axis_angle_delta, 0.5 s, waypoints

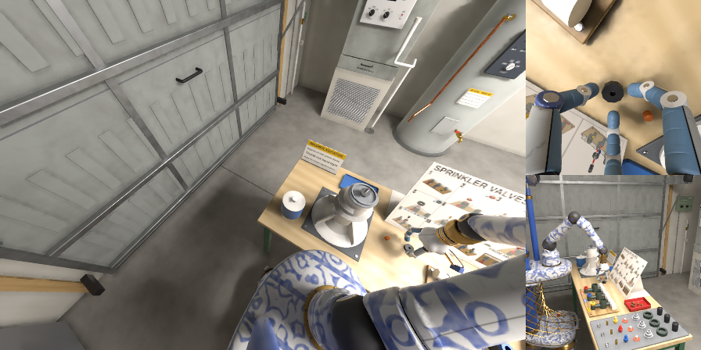R 455 -221 753, 1 1 -100, -21 98 1, 43, tips 0 -30 146, 25 15 146, -25 15 146. Base. Camera 0 190 1483, 48 31 -82, 54 -84 0

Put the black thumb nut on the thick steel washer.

position: 0.1 0.0 -1.8; rotation: -0.61 -0.48 -0.63 0.1; gripper: 4.3; thumb: 0.0 0.1 0.0; index: -0.1 0.0 0.0; middle: 0.1 0.0 0.0
